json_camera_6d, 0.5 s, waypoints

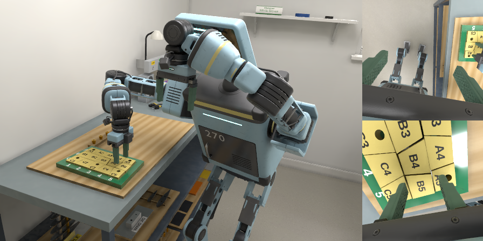R -243 150 1206, -6 93 37, 42 -31 85, 52. L -19 -58 921, -6 93 36, -80 -26 54, 110. Base. Camera 1513, 6 -93 -37
{"right": {"position": [-0.243, 0.150, 1.206], "rotation": [-0.905, -0.206, 0.372, 0.422, -0.314, 0.851], "gripper": 0.052}, "left": {"position": [-0.019, -0.058, 0.921], "rotation": [-0.597, 0.259, -0.759, -0.800, -0.264, 0.539], "gripper": 0.110}, "base": [0.000, 0.000, 0.000]}

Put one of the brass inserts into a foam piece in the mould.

{"right": {"position": [-0.338, 0.096, 1.312], "rotation": [-0.905, -0.205, 0.372, 0.421, -0.314, 0.851], "gripper": 0.043}, "left": {"position": [-0.020, -0.058, 0.921], "rotation": [-0.597, 0.259, -0.759, -0.800, -0.264, 0.539], "gripper": 0.110}, "base": [0.000, 0.000, 0.000]}
